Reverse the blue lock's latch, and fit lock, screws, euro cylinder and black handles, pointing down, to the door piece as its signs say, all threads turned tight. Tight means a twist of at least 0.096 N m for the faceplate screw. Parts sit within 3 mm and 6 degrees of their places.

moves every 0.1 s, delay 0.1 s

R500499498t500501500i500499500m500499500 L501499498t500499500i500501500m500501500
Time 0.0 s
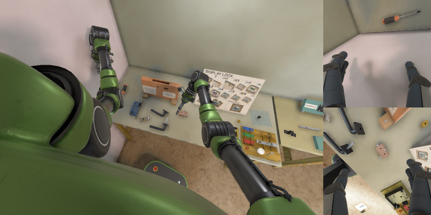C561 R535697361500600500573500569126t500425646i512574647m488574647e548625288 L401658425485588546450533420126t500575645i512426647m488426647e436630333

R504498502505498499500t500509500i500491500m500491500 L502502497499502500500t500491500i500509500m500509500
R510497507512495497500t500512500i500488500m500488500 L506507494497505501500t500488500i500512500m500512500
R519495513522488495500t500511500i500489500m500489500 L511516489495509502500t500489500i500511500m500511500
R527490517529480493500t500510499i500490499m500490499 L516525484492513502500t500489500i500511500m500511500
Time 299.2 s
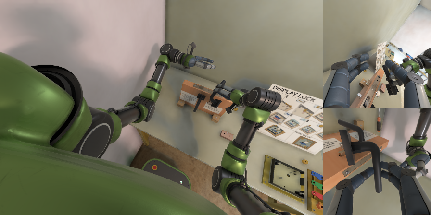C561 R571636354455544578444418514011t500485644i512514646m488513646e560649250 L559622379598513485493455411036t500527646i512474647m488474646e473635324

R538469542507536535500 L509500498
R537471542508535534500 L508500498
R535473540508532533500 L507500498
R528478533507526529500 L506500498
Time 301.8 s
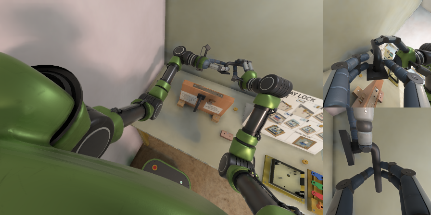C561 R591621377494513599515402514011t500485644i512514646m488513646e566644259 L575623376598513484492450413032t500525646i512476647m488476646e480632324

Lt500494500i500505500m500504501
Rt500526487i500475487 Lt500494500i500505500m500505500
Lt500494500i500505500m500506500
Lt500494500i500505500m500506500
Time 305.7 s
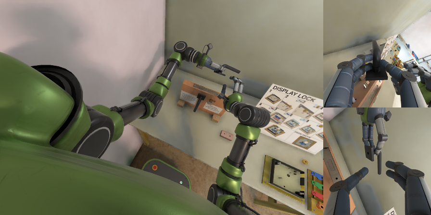C561 R574634352518507598542409499038t500472645i512527646m488528647e549655224 L575633381587547485520439423012t500513644i512484646m488484646e481630327

R440554464503514522500 L495534507488489540500
R440556467504513522500 L494535506489488540500
R443559474506514520500 L493535505491487540500
R449562483509516517500 L491534504492486540500t500473485i500526487m500525488
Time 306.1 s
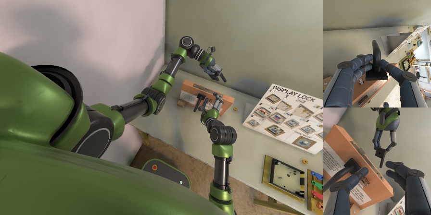C561 R556651342532509594561422487038t500472645i512527646m488528647e547654203 L573646383561578486554447435012t500513644i512484646m488484646e485626329

R460556496511516512500 L491534503494485540500
R476542511513513508500 L490532502495485539500
R492525523511508504500 L491530499496486533500
R505512530507504502500 L492527496498490524500
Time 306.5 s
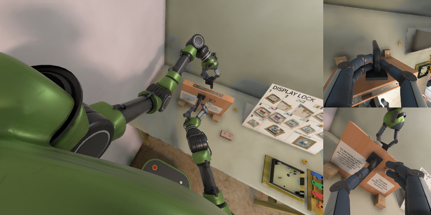C561 R547666344546502589565431468038t500472645i512527646m488528647e551654204 L569657385525596488581472448012t500513644i512485646m488484646e492621330

R511504531 L493525493499494515500
R514500529 L494522491
R511499523 L495517492
R507499514 L497510494
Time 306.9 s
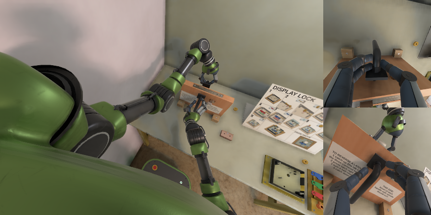C561 R551668353547499588565433465038t500472645i512527646m488528647e548655212 L567665382513598488587483453012t500513644i512485646m488484646e493622328

hold
hold
hold
hold
hold
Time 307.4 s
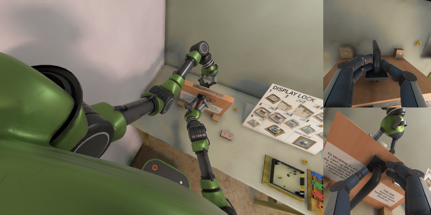C561 R552668355547500588565433465038t500472645i512527646m488528647e548655214 L567666382513598488587483453012t500513644i512485646m488484646e493623328

hold
Rt500505500i500496500m500495500 L500498499500500504500
R500500500500500501500 L500496499500501508500
Rt500505500i500496500m500495500 L500496498500501508500
R501500501t500505500i500496500m500495500
R501499502i500496500m500496500 L498498497
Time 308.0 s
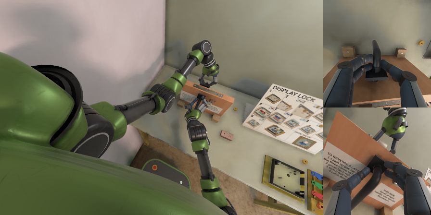C561 R552668355547500588566433465029t500477645i512523646m488523646e548655214 L567666382506599488587489452012t500513644i512485646m488484646e495620329

R501499503i500499500m500498500 L498499497
R501499504t500509497i500493498m500493498 L498499496
R502499504t500502500i500499500m500498500 L498499497
R502499504t500507498i500495499m500495499 L498499497
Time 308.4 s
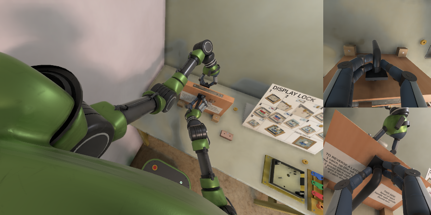C561 R552668356547500588566433465018t500483644i512519645m488517646e548655215 L566665381505599488587490452012t500513644i512485646m488484646e495621328

R502499503t500496501i500501501m500503501 Lt500474486i500527486
R502499504t500495501
Rt500494502i500502502m500504502
Rt500493502i500503502m500505502
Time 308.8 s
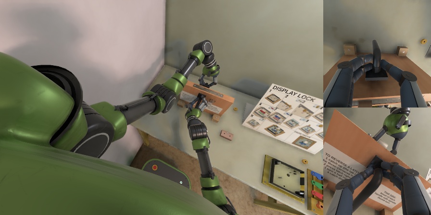C561 R553668357547500588566433465016t500483644i512517645m488516645e548655216 L566665381505599488587490452012t500513644i512485646m488484646e495621329

hold
Rt500493502i500504502m500506502
hold
Rt500494503i500504502m500506502
Ri500505502m500506502
Rm500506502
Rt500494502i500505502
hold
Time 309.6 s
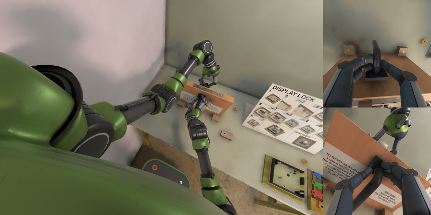C561 R553668357547500588566433465021t500481646i512518647m488519647e548655216 L566665381505599488587490452012t500513644i512485646m488484646e495621329

Rt500493502
Ri500505502
Ri500506502
hold
Rt500493502 L500500501
hold
hold
Ri500507501
Rt500492501
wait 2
Rt500494502 L499500497
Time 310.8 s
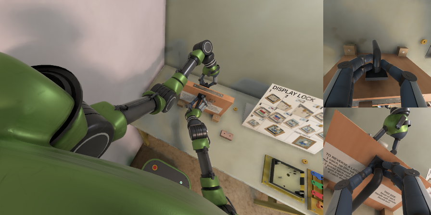C561 R553668357547500588566433465025t500478645i512521646m488519647e548655216 L566665382505599488587490452012t500513644i512485646m488484646e495621329

Rt500501500i500499500m500499500 L498500495
Rt500508498i500495499m500495499 L497500493500499500500t500474487m500525487
Rt500512496i500491497m500491497 L497499493
Rt500512496i500491497m500491497 L497500494499499500500
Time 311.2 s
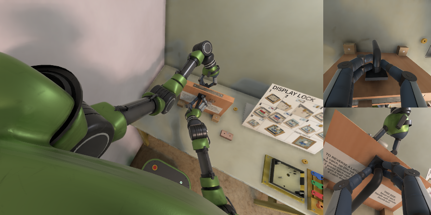C561 R553668357547500588566433465016t500483644i512517645m488516645e548655216 L566665380506599488588490453012t500513644i512485646m488485646e494623328

Rt500507498i500494499
Rt500502500i500499501m500498500
Rt500500501i500501501m500499501
Rt500499501i500502501m500500501
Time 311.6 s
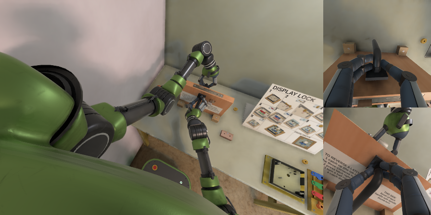C561 R553668357547500588566433465011t500485643i512514645m488514645e548655215 L565665379506599488588489453012t500513644i512485646m488485646e494623327

Rt500498501i500503501m500501501
Rt500497501m500502501
Rt500496502i500503502
Ri500503502
Rt500496502i500504502m500503502
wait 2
R503499504 L498501496500501499500
Rt500496501 L498501496500501498500
L498502496
L499502496
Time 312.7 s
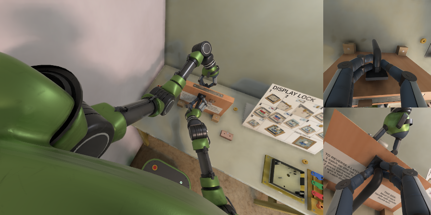C561 R553668357547500588566433465013t500484644i512515645m488514645e548655215 L565665379507599489587488453012t500513645i512485646m488485646e493624326

L499503496
Rt500496502 L499504496
hold
L498503496
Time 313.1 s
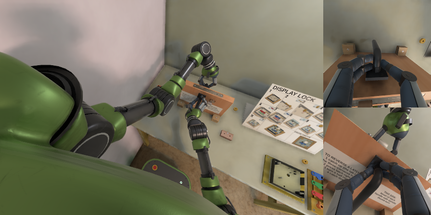C561 R553668357547500588566433465014t500484644i512515645m488514645e548655216 L565666380508599489587488453012t500513645i512485646m488485646e493624327

L497502497
L496501497
hold
L497500497
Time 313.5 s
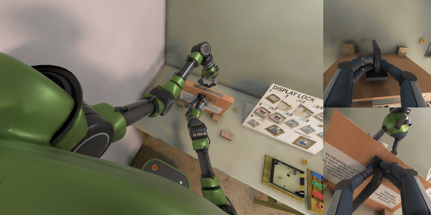C561 R553668357547500588566433465014t500484644i512515645m488514645e548655216 L565666380508599489587487453012t500514645i512485646m488485646e493624327

L498499496
R503499505 L499499496
L499500496
L499501496
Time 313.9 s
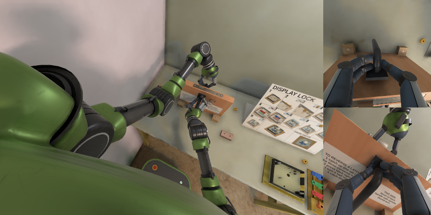C561 R553668357547500588566433465014t500484644i512515645m488514645e548655216 L565666380508599489587488453012t500514645i512485646m488485646e493624326

L498501494
L497501492
L496501492
hold
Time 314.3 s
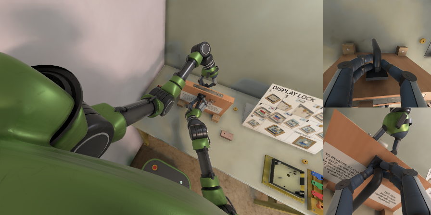C561 R553668357547500588566433465014t500484644i512515645m488514645e548655215 L565666379508599489587487453012t500514645i512485646m488485646e493625326

Lt500470482i500523489m500523489
hold
hold
hold
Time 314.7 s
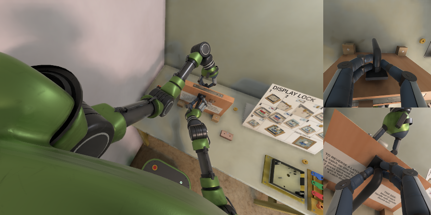C561 R552668356547500588566433465014t500484644i512515645m488514645e548655215 L565666379509599489587487453011t500513644i512485646m488484646e492625326

hold
L498501494497501501500
L499500495
L498500496496501501500
L497501497
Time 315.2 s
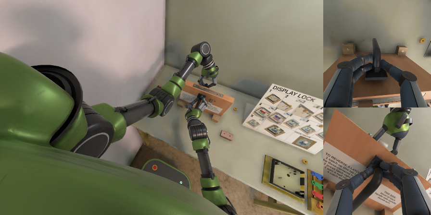C561 R553668356547500588566433465014t500484644i512515645m488514645e548655215 L565665379508599488587487452012t500513644i512485646m488484646e493624326

L496502497498500501500
L497503496
L498504495
hold
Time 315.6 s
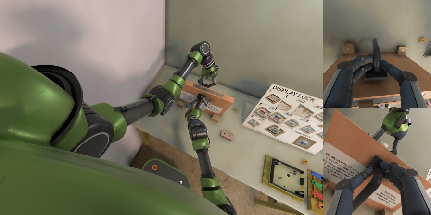C561 R553668357547500588566433465014t500484644i512515645m488514645e548655215 L565666380508599487587487453011t500513644i512484646m488484646e493624327

L500503494
L500501494
L500500494
L499499494t500473484i500525488m500525488
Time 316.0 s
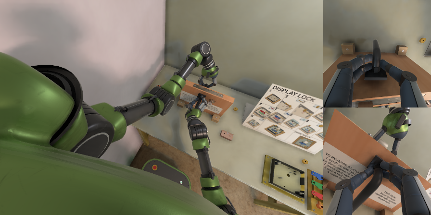C561 R553668357547500588566433465014t500484644i512515645m488514645e548655215 L566666379508599487587487452011t500512643i512484646m488483646e493624327

L498498495
hold
L497500496
L497501495
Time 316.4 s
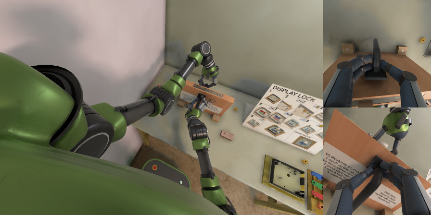C561 R553668357547500588566433465014t500484644i512515645m488514645e548655215 L565666379508599487587487452011t500512643i512484646m488483646e493624327

L496502493
L496502491
hold
L496502491
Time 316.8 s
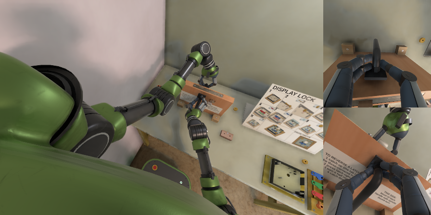C561 R552668356547500588566433465014t500484644i512515645m488514645e548655215 L565666379508599488587487452011t500512643i512484646m488483646e493624326

hold
hold
hold
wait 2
R504498507 L498501493500500505500
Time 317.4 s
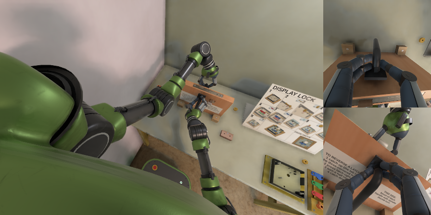C561 R552668356547500588566433465014t500484644i512515645m488514645e548655215 L565665379509599488587487452011t500512643i512484646m488483646e493625326

L499500494501500508500
L501500494501501508500
L501502493
L501503493
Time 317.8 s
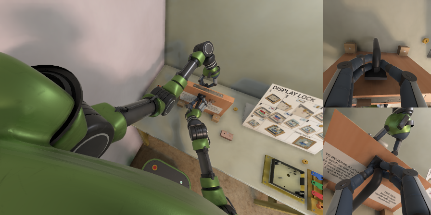C561 R553668357547500588566433465014t500484644i512515645m488514645e548655215 L566665379502599490587493452011t500512643i512484646m488483646e495623326

L499505494499500502500
L497506494
L496506495
L495504495
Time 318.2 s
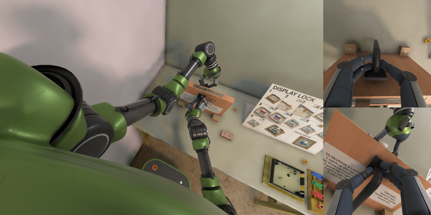C561 R553668357547500588566433465014t500484644i512515645m488514645e548655216 L566666379501600491587494452011t500512643i512484646m488483646e495622326

L494503496
L495499497
L497496500
L499496500
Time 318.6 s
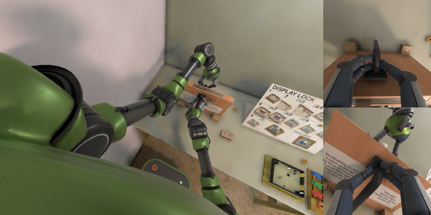C561 R553668357547500588566433466014t500484644i512515645m488514645e548655216 L565666378501599490588494452011t500512643i512484646m488484646e495623327

L501496500
L501498500
L501499499
L499500498
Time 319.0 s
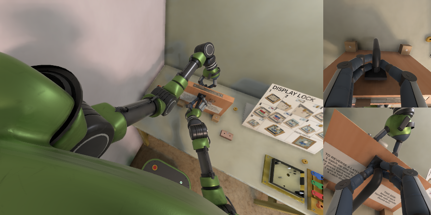C561 R553668357547500588566433465014t500484644i512515645m488514645e548655216 L565666378501599490588494452011t500512643i512484646m488483646e495623327

L498500496
hold
hold
L499499498
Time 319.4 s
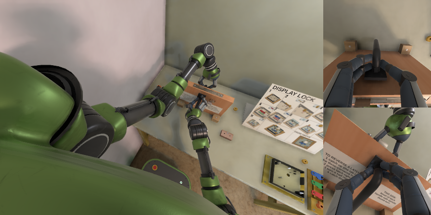C561 R553668357547500588566433465014t500484644i512515645m488514645e548655216 L565667378501599490587494452011t500512643i512484646m488483646e495624326

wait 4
R503499506 L498499497
R503499505 L497499495500501501500
L496499493501501501500
R502499504 L496499492
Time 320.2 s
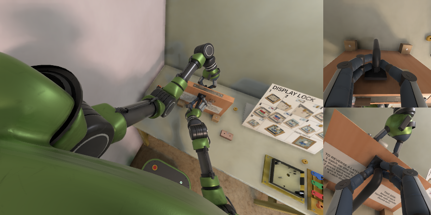C561 R553668357547500588566433465014t500484644i512515645m488514645e548655216 L564666377500599490587495451011t500512643i512484646m488484646e494625325

hold
hold
hold
hold
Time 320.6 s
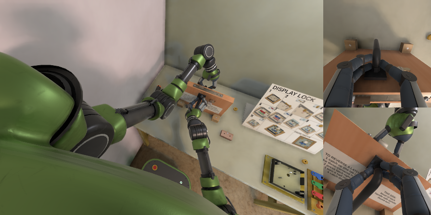C561 R552668357547500588566433465014t500484644i512515645m488514645e548655215 L564666375500600491587495451011t500512643i512484646m488483646e493626323

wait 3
R502499503t500498501i500502501m500501501 L499499497t500485493i500513495m500513495
R501499501t500500499i500499500m500499500 L499499499t500500501i500501500m500501500
Rt500498500i500502500m500502500 Lt500502500i500499500m500499500
R500499500t500497500i500503500m500503500 L500500500t500503500i500498500m500498500
R499499498t500496500i500505500m500505500 Lt500503499i500497499m500497499
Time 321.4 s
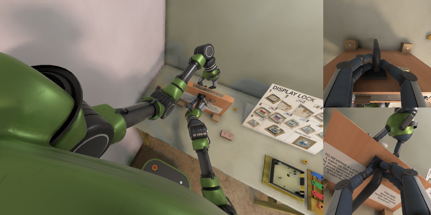C561 R553668357547500588566433465015t500483643i512516645m488515645e548655215 L564666375500600491587496451017t500515644i512482647m488481647e494626324

R498499497t500490501i500511501m500512501 Lt500509500i500492499m500492499
R497499494t500480501i500519501m500520501 Lt500518501i500485500m500484500
R495499491t500484501i500516501 L499497499t500519501i500485500m500485500
R492499484t500490501m500511501 L499490500t500513501
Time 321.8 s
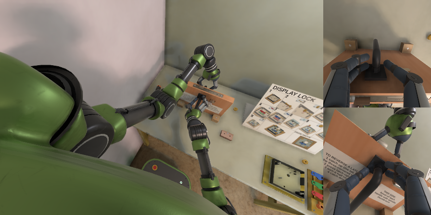C561 R552668355547500588566433465048t500466645i512532646m488531646e548655214 L564666375500600490587496451044t500530645i512469646m488469646e494626324

R488499476 L500482502t500507501i500495500
R482500465 L501470504
R477500456 L501460506
R474500450 L501454507
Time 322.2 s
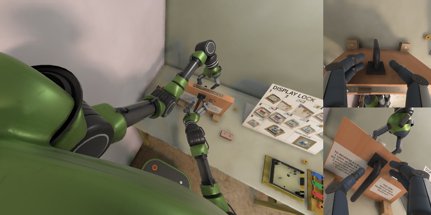C561 R547668346547500588566433465055t500463645i512536646m488536647e550654206 L564659377500600491587496451056t500537646i512465646m488464646e495623325

R473499449 L502450508
R477499455 L502450508
R482499465 L501452508
R489499478 L501459507
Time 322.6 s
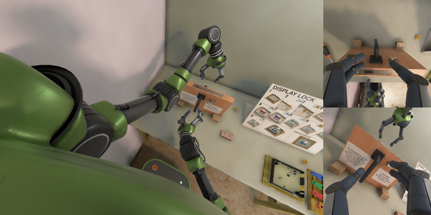C561 R539668332547500588566433465055t500463645i512536646m488536647e557652197 L565643380500600491587495451056t500537646i512465646m488464646e498617330

R494499488 L500468505
L500480502
hold
hold
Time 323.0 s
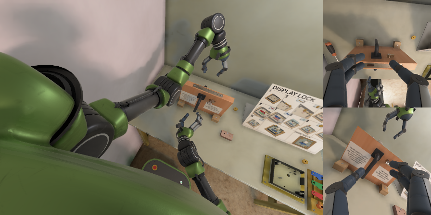C561 R538668329547500588566433465055t500463645i512536646m488536647e558651195 L565636381500600491587496451056t500537646i512465646m488464646e499613332

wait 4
R499500500 L499499499
R498500500
hold
L499499498
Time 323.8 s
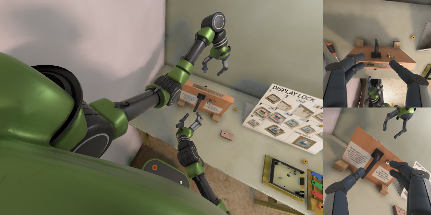C561 R538668329547500588566433465055t500463645i512536646m488536647e558651195 L565635381500600491587496451056t500537646i512465646m488464646e499613332

hold
hold
L499499499
hold
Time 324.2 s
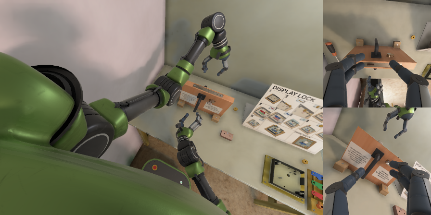C561 R538668329547500588566433465055t500463645i512536646m488536647e558651195 L565635381500600491587496451056t500537646i512465646m488464646e499613332

hold
hold
hold
hold
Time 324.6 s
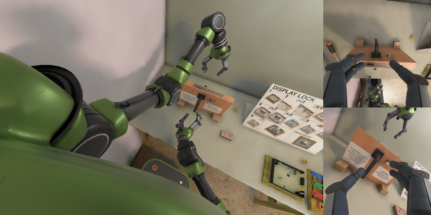C561 R538668329547500588566433465055t500463645i512536646m488536647e558651195 L565635381500600490587496451056t500537646i512465646m488464646e499613332

done
